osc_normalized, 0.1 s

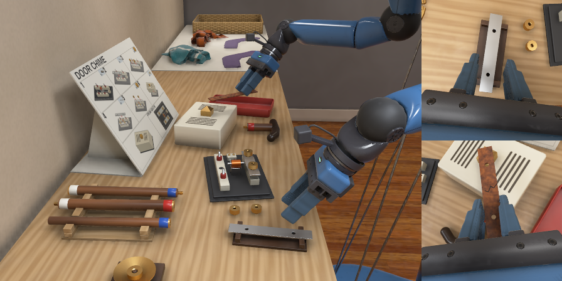R 449 -321 124, 62 30 -73, 42 -91 -1, 25. L 401 251 78, 58 -10 -81, -17 -99 0, 40. Base. Camera 545 879 509, 1 -91 -42, -100 0 -1

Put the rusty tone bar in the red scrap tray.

[-0.043, -0.146, 0.000, -0.002, 0.001, -0.156, 0.99, 0.000, 0.000, 0.000, 0.000, 0.000, 0.000, 0.15, 0.000, 0.000, 0.000]
